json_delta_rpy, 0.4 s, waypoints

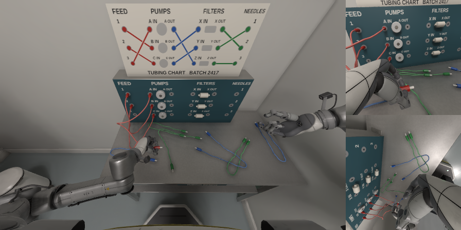R 443 -360 340, 30 95 0, -1 1 -100, 17, tips 16 28 122, 17 74 123, 7 47 80, -11 43 71. L 446 85 101, 19 -51 -84, -98 -12 -16, 1, tips 18 -38 122, 19 -62 123, 7 -48 67, -11 -46 60. Base. Head 0 46. Camera 133 -2 686, 69 0 -72, 0 -100 0

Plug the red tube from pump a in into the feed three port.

{"right": {"position": {"x": 0.1, "y": 0.4, "z": 0.2}, "grip": 0.17, "thumb": {"thumb_x": 0.4, "thumb_y": -0.1, "thumb_z": 0.1}, "index": {"index_x": -0.2, "index_y": -0.2, "index_z": 0.0}, "middle": {"middle_x": 0.0, "middle_y": 0.1, "middle_z": 0.1}, "ring": {"ring_x": 0.0, "ring_y": 0.0, "ring_z": 0.1}}, "left": {"position": {"x": 13.2, "y": 75.3, "z": 37.0}, "rotation": {"roll": -15.3, "pitch": 3.0, "yaw": 26.6}, "grip": 0.00, "thumb": {"thumb_x": 3.0, "thumb_y": -24.4, "thumb_z": -11.5}, "index": {"index_x": 4.9, "index_y": 22.3, "index_z": -13.5}, "middle": {"middle_x": 0.0, "middle_y": 0.5, "middle_z": 0.4}, "ring": {"ring_x": 0.1, "ring_y": 0.8, "ring_z": 0.6}}, "base": {"forward": 0.2, "left": 0.1, "turn_left": 0.0}}
